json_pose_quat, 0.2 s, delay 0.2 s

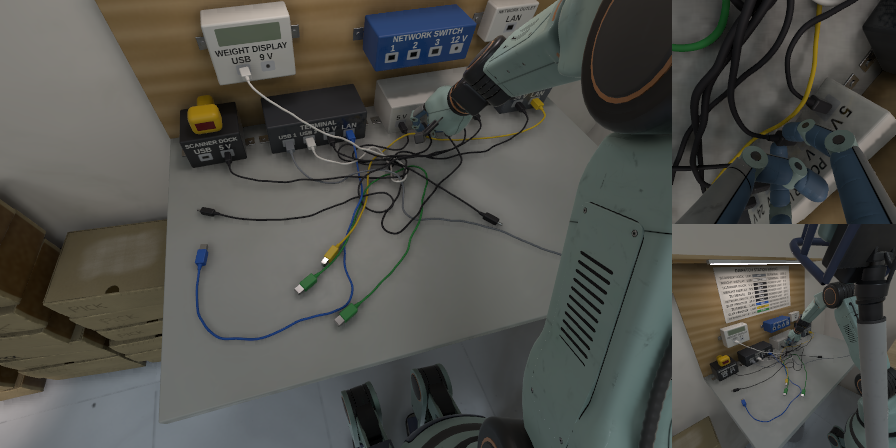R 574 -157 884, 54 1 -84, 84 0 54, 19, tips 0 29 103, 11 0 144, -12 0 144. Base. Head -15 56. Camera 55 192 1371, 54 -14 -83, -26 -97 0
{"arm": {"position": [0.574, -0.157, 0.884], "rotation": [0.196, 0.676, 0.681, 0.203], "gripper": 0.019, "thumb": [0.000, 0.029, 0.103], "index": [0.011, 0.000, 0.144], "middle": [-0.012, 0.000, 0.144]}, "base": [0.000, 0.000, 0.000], "head": [-0.259, 0.976]}

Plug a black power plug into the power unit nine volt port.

{"arm": {"position": [0.577, -0.156, 0.883], "rotation": [0.199, 0.677, 0.679, 0.205], "gripper": 0.015, "thumb": [0.000, 0.029, 0.102], "index": [-0.008, -0.003, 0.132], "middle": [0.009, -0.002, 0.133]}}
